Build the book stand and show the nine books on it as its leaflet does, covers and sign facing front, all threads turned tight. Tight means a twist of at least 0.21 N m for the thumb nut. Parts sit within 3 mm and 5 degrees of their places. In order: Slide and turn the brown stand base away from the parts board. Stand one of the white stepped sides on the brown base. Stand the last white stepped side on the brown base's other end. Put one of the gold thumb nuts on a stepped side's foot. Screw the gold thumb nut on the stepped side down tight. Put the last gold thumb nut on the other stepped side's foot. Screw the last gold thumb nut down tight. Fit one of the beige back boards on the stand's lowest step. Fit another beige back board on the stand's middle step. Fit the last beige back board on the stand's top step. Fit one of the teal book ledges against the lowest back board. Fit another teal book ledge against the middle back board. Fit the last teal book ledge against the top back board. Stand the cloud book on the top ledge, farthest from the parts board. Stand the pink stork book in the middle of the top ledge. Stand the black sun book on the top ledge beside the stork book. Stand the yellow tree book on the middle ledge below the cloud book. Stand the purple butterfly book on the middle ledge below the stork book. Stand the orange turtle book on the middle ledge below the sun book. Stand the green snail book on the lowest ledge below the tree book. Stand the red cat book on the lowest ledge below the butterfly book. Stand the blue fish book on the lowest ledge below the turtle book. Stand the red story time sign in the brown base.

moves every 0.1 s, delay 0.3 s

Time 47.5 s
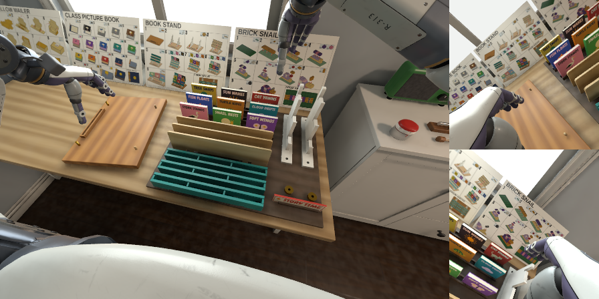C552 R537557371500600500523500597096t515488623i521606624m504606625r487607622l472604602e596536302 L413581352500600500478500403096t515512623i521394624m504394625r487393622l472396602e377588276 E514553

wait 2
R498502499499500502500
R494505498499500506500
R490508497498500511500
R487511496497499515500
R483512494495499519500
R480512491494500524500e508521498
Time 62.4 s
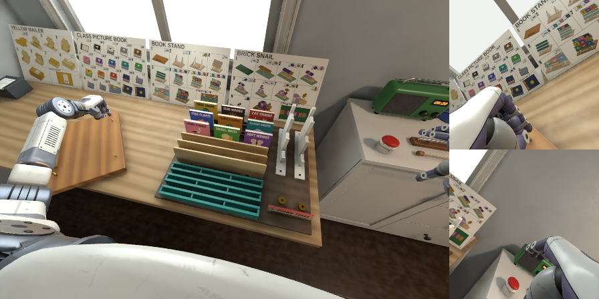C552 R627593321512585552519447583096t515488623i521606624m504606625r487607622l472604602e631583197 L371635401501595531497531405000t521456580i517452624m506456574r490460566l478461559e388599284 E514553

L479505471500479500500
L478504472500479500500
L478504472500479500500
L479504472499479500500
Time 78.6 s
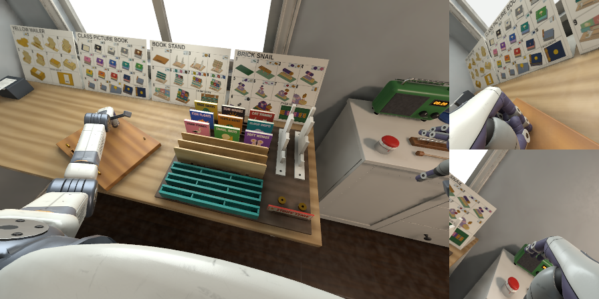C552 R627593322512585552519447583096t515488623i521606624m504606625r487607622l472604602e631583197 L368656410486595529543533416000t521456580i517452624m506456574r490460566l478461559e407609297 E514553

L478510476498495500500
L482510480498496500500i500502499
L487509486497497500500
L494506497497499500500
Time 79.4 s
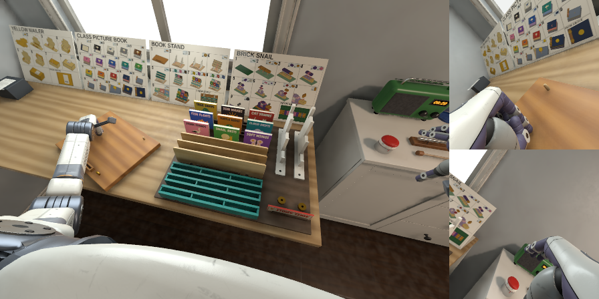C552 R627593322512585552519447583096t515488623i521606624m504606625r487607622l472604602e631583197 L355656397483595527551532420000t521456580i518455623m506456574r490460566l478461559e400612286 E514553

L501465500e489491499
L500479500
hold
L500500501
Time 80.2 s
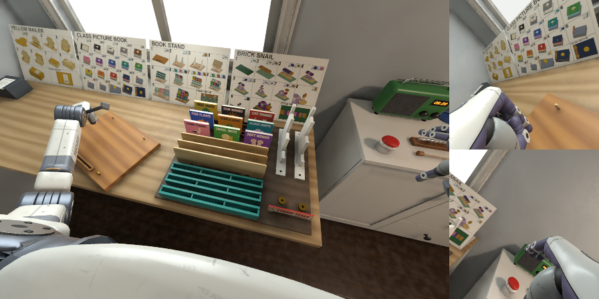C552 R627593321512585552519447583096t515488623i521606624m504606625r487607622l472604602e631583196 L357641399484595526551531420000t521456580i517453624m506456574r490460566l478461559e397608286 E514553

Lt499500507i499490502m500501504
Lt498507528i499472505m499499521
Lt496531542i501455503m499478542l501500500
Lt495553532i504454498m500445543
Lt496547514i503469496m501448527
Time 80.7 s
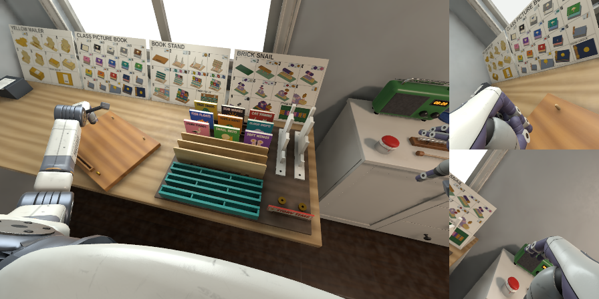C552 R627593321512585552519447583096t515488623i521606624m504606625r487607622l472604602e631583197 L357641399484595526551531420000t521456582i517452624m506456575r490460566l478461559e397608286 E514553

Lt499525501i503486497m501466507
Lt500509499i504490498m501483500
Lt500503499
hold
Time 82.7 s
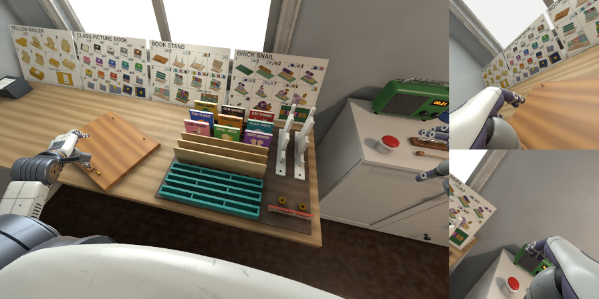C552 R627593321512585552519447583096t515488623i521606624m504606625r487607622l472604602e631583197 L372635350487591539527541413096t515512623i523395625m506394626r490460566l478461560e393610229 E514553

L504520482501503500500
L501515495
hold
hold
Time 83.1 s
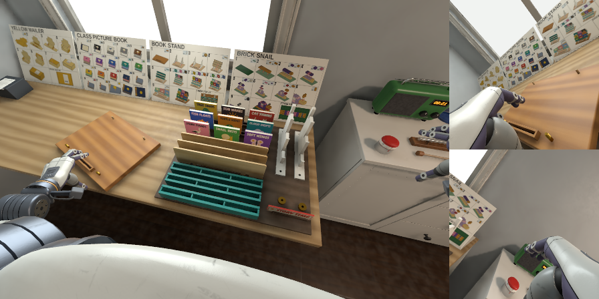C552 R627593321512585552519447583096t515488623i521606624m504606625r487607622l472604602e631583197 L377640332490589544518545412096t515512623i523395625m506394626r490460566l478461560e396601208 E514553

hold
hold
hold
hold
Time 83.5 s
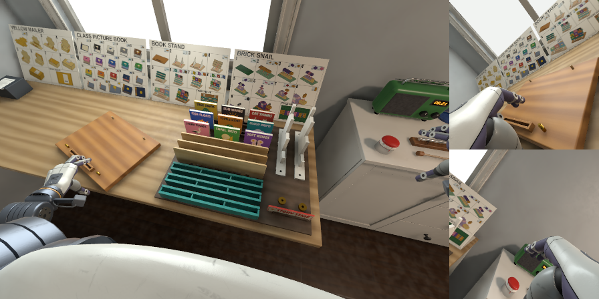C552 R627593321512585552519447583096t515488623i521606624m504606625r487607622l472604602e631583196 L378643330491589544517545412096t515512623i523395625m506394626r490460566l478461560e397600207 E514553

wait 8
L500509500
L501518501
L502523503500501499500
L504520506
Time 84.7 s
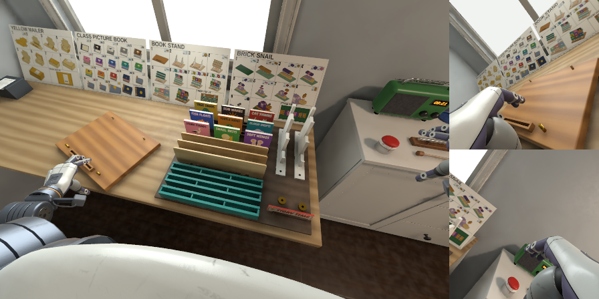C552 R627593321512585552519447583096t515488623i521606624m504606625r487607622l472604602e631583197 L378643330491589544517545412096t515512623i523395625m506394626r490460566l478461560e397600207 E514553

L507512508500503500500
L510505510500504500500
L517500512500506500500
L523500514500507500500
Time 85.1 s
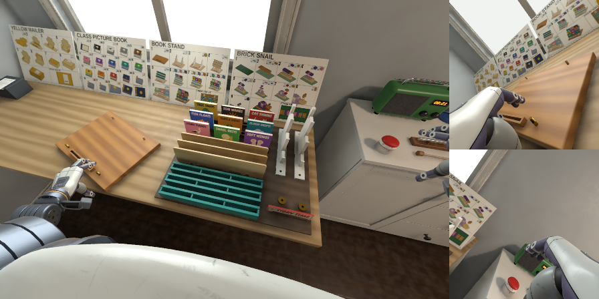C552 R627593321512585552519447583096t515488623i521606624m504606625r487607622l472604602e631583197 L378651332492589544516545412096t515512623i523395625m506394626r490460566l478461560e397603209 E514553

L528500515500508500500
L528500516500509500500
L531500517501509499500t507496502
L532499518501509499500t513493504
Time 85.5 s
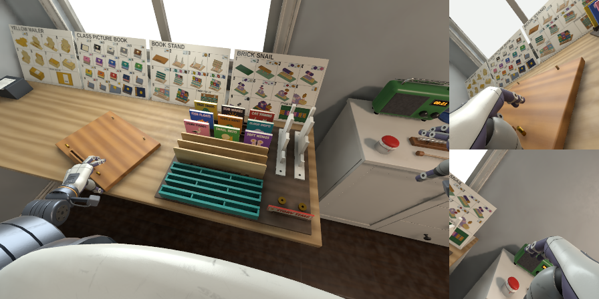C552 R627593321512585552519447583096t515488623i521606624m504606625r487607622l472604602e631583197 L385652336495589545510545411096t515512623i523395625m506394626r490460566l478461560e395603213 E514553

L533499520501508499500t515491505
L532499521501508499500t517489506
L531499521501508498500t516486506
L529500521501508498500t516483507
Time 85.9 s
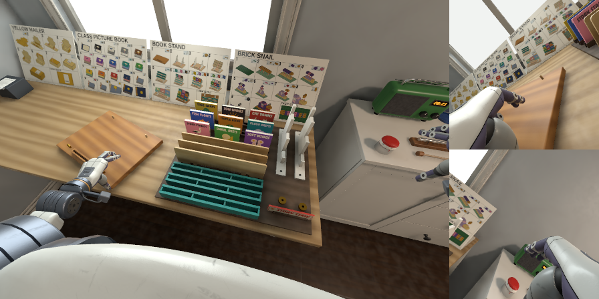C552 R627592322512585552519447583096t515488623i521606624m504606625r487607622l472604602e632583197 L396652342500590545498545411096t505519619i523395625m506394626r490460566l478461560e391603219 E514553

L528500522501508499500t514482507
L529499523501508499500t513480507
L529499525501508499500t510479507
L525501524501508499500t497495502
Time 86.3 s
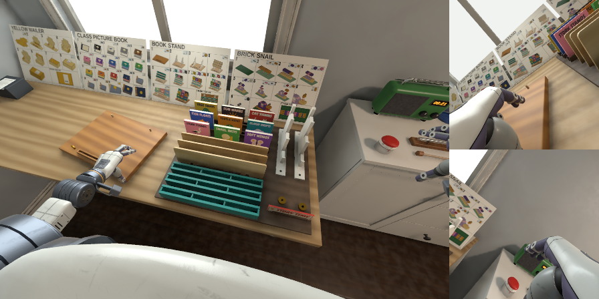C552 R627593322512585552519447583096t515488623i521606624m504606625r487607622l472604602e632583197 L407652349506590544487544411096t514521620i523395625m506394626r490460566l478461560e387603228 E514553

L523500523501508499500t491507498
L522499522500507500500t491510497
L521499523500506500500t494507498
L520500522500506500500
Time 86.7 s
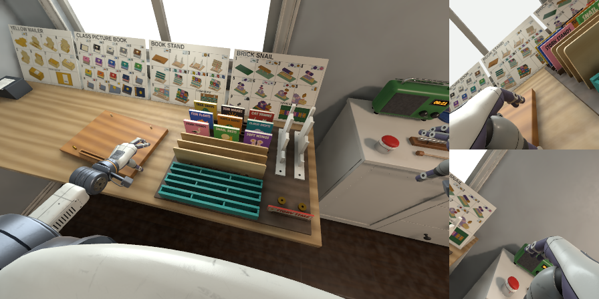C552 R627593321512585551519447583096t515488623i521606624m504606625r487607622l472604602e631583196 L417652358511589544477545414092t525502626i523395625m506394626r490460566l478461560e384603239 E514553

L516500519500505500500
L511499513500504500500t500501500
L505496501
L501490490
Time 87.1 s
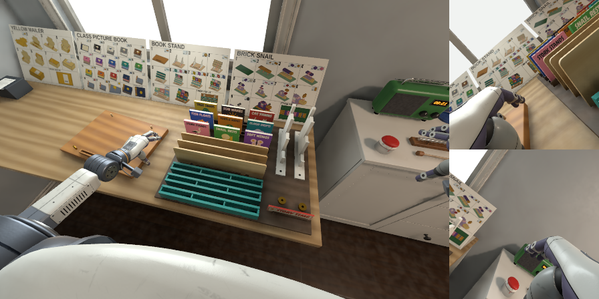C552 R627593321512585552519447583096t515488623i521606624m504606625r487607622l472604602e631583197 L426652368516589543469545416096t515512623i523395625m506394626r490460566l478461560e382603252 E514553

L500477488500499500500
L500464493
L500460498
L500467499
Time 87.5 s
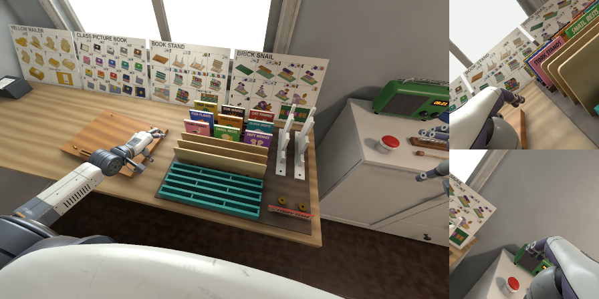C552 R627593321512585552519447583096t515488623i521606624m504606625r487607622l472604602e631583196 L429650369517589542466545417096t515512623i523395625m506394626r490460566l478461560e381601255 E514553

L500480500
L500492500
hold
hold
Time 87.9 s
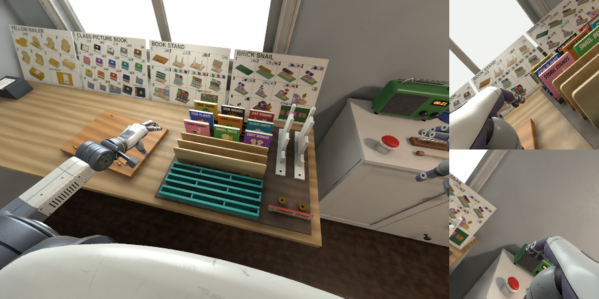C552 R627593321512585552519447583096t515488623i521606624m504606625r487607622l472604602e631583197 L429637367516589542467545417096t515513623i523395625m506394626r490460566l478461560e379598253 E514553

hold
Lt517494502i501494497m500497499r500500501
Lt546463498i501483492m500485497r500500517l501501504
Lt558432481i503468480m499473492r497473549l497492529
Lt536412461i503469477m498463482r492421545l488457544
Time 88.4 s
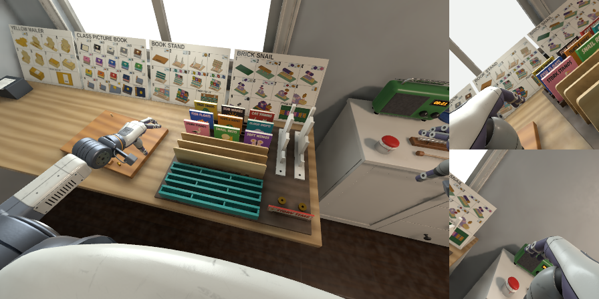C552 R627593321512585552519447583096t515488623i521606624m504606625r487607622l472604602e631583197 L429635367517589542467545417096t516512623i523395625m506393626r490460566l478461560e378597253 E514553

Lt496420456i502479481m498475485r493403513l479424523
Lt480451471m499488490r496427482l485428494
Lt483480489i500497496m500493492r501478488l494466487
Lt492497500i496508508m500502502r501497498l499491493
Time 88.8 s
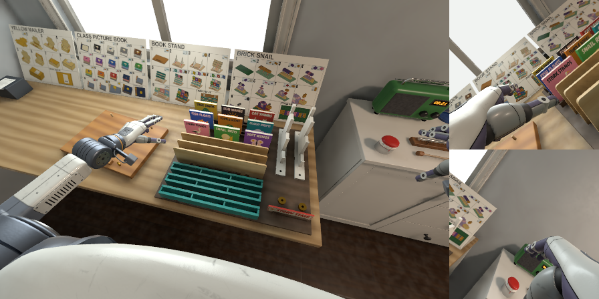C552 R627593321512585552519447583096t515488623i521606624m504606625r487607622l472604602e631583197 L429635367517589542467545417056t580432595i526364605m505358612r484407622l469437602e378597253 E514553

Lt495512509i491537524m499539520r501520512l500504503
Lt489527512i492569525m500588508r503569510l507538513
Lt479539507i495572514m502593469r506592475l516572495
Lt469543497i499553500m502558452r506568450l516566467
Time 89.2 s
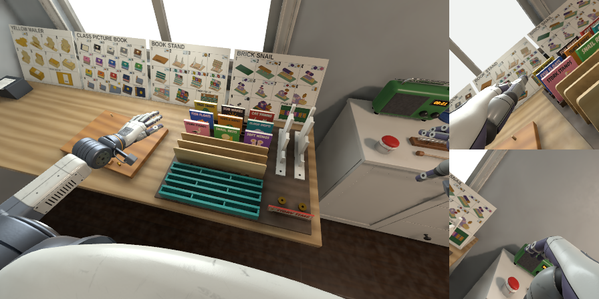C552 R627593321512585552519447583096t515488623i521606624m504606625r487607622l472604602e631583197 L429635367517589542467545417025t559400578i524366607m504353608r483364606l459383591e378597253 E514553

Lt477528494m502518467r503525455l504536461
Lt486515496i501511497r501503481l506507474
Lt493506496i500503499m500501494r500500494
L500499501m500500496
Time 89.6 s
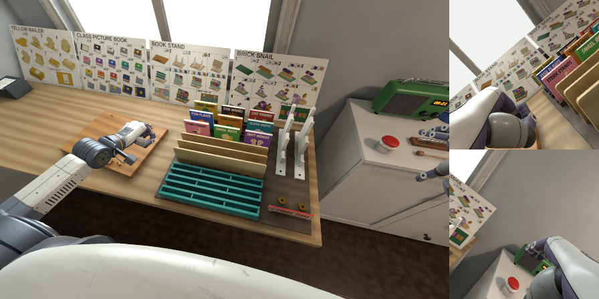C552 R627593321512585552519447583096t515488623i521606624m504606625r487607622l472604602e631583197 L429635367517589542467545417000t532445586i517446626m506455583r490460577l473460576e378597253 E514553

L498491505500499500500i500502500l500500499
L495484511499497500500t499501498l500500499
L489487525498492500500
L484498539497488501500
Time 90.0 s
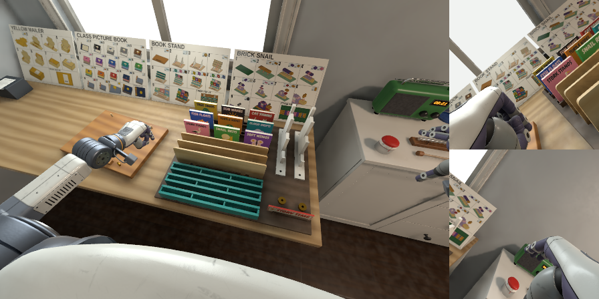C552 R627593321512585552519447583096t515488623i521606624m504606625r487607622l472604602e631583197 L429634368517589542467545417000t522455582i517451625m506456575r490460566l478461560e378597253 E514553

L481507548497485501500
L479511551497484501500
L479513550496484501500
L478513550496484501500
